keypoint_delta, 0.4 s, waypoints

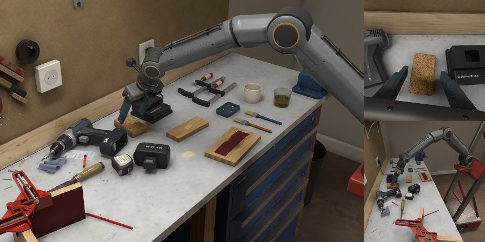R -158 804 1441, -33 87 36, 75 0 67, 79. Camera 863, 1 50 87, 100 -2 0

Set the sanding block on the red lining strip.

R495536502501501498500501499
